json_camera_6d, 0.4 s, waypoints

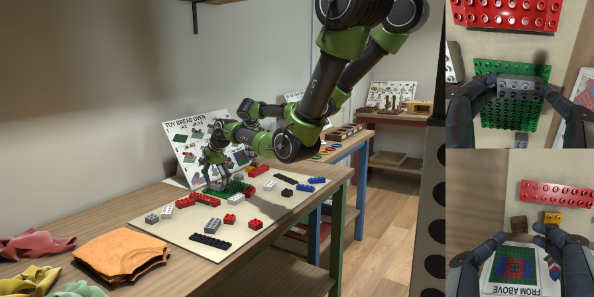R 144 33 1597, 4 97 24, -44 23 -87, 39, tips 0 -29 145, 12 27 147, -12 27 147. L -25 139 1326, 6 97 24, -75 -11 65, 58, tips 0 37 145, 12 -38 146, -12 -38 146. Base. Camera 1317, -4 -96 -26
{"right": {"position": [0.144, 0.033, 1.597], "rotation": [0.896, 0.076, -0.438, -0.443, 0.231, -0.866], "gripper": 0.039, "thumb": [0.000, -0.029, 0.145], "index": [0.012, 0.027, 0.147], "middle": [-0.012, 0.027, 0.147]}, "left": {"position": [-0.025, 0.139, 1.326], "rotation": [-0.658, 0.222, -0.719, -0.750, -0.114, 0.651], "gripper": 0.058, "thumb": [0.000, 0.037, 0.145], "index": [0.012, -0.038, 0.146], "middle": [-0.012, -0.038, 0.146]}, "base": [0.000, 0.000, 0.000]}

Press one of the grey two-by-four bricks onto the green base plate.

{"right": {"position": [0.144, 0.033, 1.597], "rotation": [0.896, 0.076, -0.438, -0.443, 0.231, -0.866], "gripper": 0.039, "thumb": [0.000, -0.028, 0.146], "index": [0.012, 0.028, 0.147], "middle": [-0.012, 0.028, 0.147]}, "left": {"position": [-0.026, 0.141, 1.327], "rotation": [-0.658, 0.222, -0.719, -0.750, -0.113, 0.651], "gripper": 0.043, "thumb": [0.000, 0.022, 0.142], "index": [0.012, -0.023, 0.144], "middle": [-0.012, -0.023, 0.144]}, "base": [0.000, 0.000, 0.000]}
